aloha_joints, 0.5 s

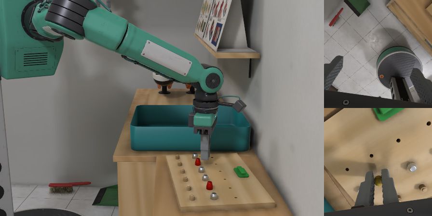R joints 69 105 -96 91 -85 63 33, 313 -751 43, 1 -1 -100, -74 -67 0, 13. L joints 143 53 -125 93 120 -98 33, 552 371 437, 0 0 -100, 0 -100 0, 110. Torso joints 608. Base. Camera -349 -1545 431, 53 81 -24, 84 -55 0
[2.490, 0.918, -2.180, 1.629, 2.091, -1.713, 0.581, 1.00, 1.196, 1.825, -1.669, 1.589, -1.485, 1.096, 0.576, 0.11, 0.608, 0.000, 0.000, 0.000]

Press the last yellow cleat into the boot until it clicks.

[2.489, 0.919, -2.181, 1.631, 2.090, -1.711, 0.582, 1.00, 1.235, 1.826, -1.659, 1.558, -1.485, 1.151, 0.887, 0.00, 0.609, 0.000, 0.000, 0.000]
